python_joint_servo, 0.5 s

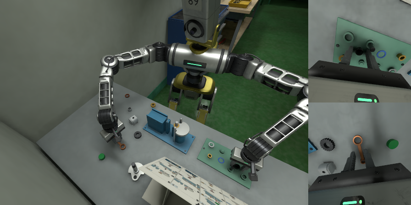R joints 97 42 -113 74 -80 74 -39, 535 -286 57, 0 0 -100, 93 -36 0, 26. L joints 102 59 -123 99 -87 67 32, 437 319 24, 0 0 -100, -11 -99 0, 39. Torso joints 349. Base. Camera 786 74 764, -60 -29 -75, -38 92 -5
right.servo_j([1.688, 0.732, -1.968, 1.295, -1.395, 1.287, -0.686])
right.gripper.move(0.026)
left.servo_j([1.774, 1.028, -2.141, 1.736, -1.525, 1.163, 0.559])
left.gripper.move(0.039)
torso.move(0.349)
base.move(0.000, 0.000, 0.000)

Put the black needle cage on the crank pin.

left.servo_j([1.772, 1.027, -2.141, 1.735, -1.526, 1.161, 0.559])
left.gripper.move(0.000)
